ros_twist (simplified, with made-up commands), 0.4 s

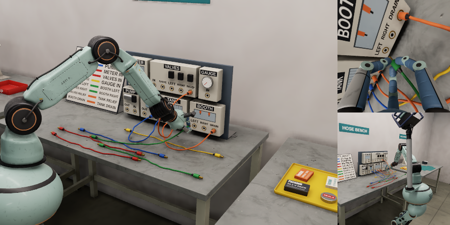R 629 -305 78, 80 -7 -59, -59 9 -80, 13, tips 0 -15 147, 13 5 146, -14 6 146. Base. Camera -787 -1092 748, 79 50 -35, 53 -85 1

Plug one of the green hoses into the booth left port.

twist: {linear: {x: 0.038, y: -0.002, z: -0.011}, angular: {x: -0.05, y: -0.08, z: 0.10}}
gripper: {position: 0.001}
thumb: {thumb_x: 0.000, thumb_y: 0.000, thumb_z: 0.000}
index: {index_x: 0.000, index_y: 0.000, index_z: 0.000}
middle: {middle_x: 0.000, middle_y: 0.000, middle_z: 0.000}
cmd_vel: {linear: {x: 0.000, y: 0.000}, angular: {z: 0.000}}
